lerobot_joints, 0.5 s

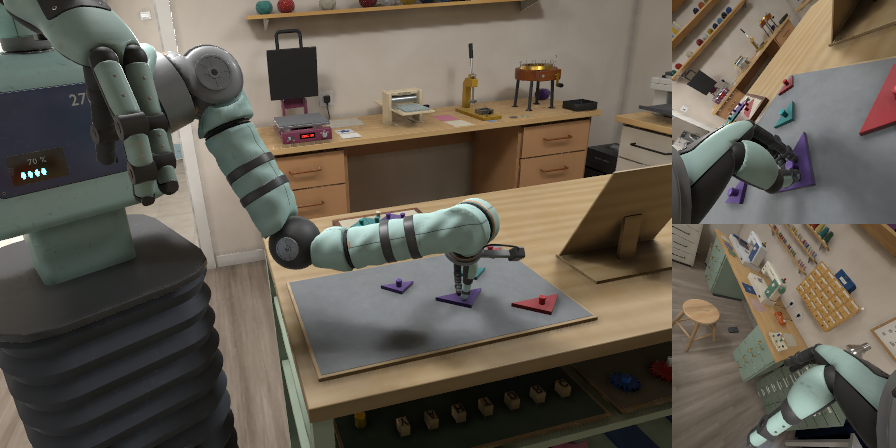R joints 122 48 -92 95 -116 87 -131, 503 -44 442, -1 0 -100, 100 0 -1, 81, tips 13 -10 103, 18 89 104, 3 90 105. L joints 27 7 46 80 -2 -131 135, 334 544 29, 0 1 -100, 73 -69 -1, 5, tips 13 -28 104, 20 -45 106, 5 -44 105. Torso joints 368. Base. Camera 829 -135 522, -73 57 -39, 64 77 -6
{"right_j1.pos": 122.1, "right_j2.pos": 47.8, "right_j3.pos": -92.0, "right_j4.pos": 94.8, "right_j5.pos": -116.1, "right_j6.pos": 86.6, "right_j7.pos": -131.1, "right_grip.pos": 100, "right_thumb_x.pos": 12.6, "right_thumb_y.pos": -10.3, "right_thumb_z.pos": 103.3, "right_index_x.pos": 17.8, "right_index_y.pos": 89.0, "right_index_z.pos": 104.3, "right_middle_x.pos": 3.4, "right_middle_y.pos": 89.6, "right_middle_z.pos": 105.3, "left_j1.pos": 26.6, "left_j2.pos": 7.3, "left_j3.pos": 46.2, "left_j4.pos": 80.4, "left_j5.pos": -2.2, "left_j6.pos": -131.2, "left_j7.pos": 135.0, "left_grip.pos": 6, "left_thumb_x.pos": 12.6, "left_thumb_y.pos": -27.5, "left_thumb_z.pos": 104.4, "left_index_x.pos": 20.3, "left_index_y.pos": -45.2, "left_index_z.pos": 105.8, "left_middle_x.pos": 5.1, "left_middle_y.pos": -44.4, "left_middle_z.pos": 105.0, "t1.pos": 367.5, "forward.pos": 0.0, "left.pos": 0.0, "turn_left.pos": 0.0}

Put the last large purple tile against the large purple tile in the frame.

{"right_j1.pos": 122.1, "right_j2.pos": 47.9, "right_j3.pos": -92.0, "right_j4.pos": 94.8, "right_j5.pos": -116.1, "right_j6.pos": 86.6, "right_j7.pos": -131.1, "right_grip.pos": 100, "right_thumb_x.pos": 12.6, "right_thumb_y.pos": -10.3, "right_thumb_z.pos": 103.3, "right_index_x.pos": 17.8, "right_index_y.pos": 89.0, "right_index_z.pos": 104.3, "right_middle_x.pos": 3.4, "right_middle_y.pos": 89.6, "right_middle_z.pos": 105.3, "left_j1.pos": 27.3, "left_j2.pos": 6.8, "left_j3.pos": 47.1, "left_j4.pos": 82.8, "left_j5.pos": -2.4, "left_j6.pos": -133.1, "left_j7.pos": 134.0, "left_grip.pos": 0, "left_thumb_x.pos": 13.7, "left_thumb_y.pos": -33.1, "left_thumb_z.pos": 103.2, "left_index_x.pos": 19.8, "left_index_y.pos": -42.8, "left_index_z.pos": 105.1, "left_middle_x.pos": 5.1, "left_middle_y.pos": -44.3, "left_middle_z.pos": 104.5, "t1.pos": 367.5, "forward.pos": 0.0, "left.pos": 0.0, "turn_left.pos": 0.0}
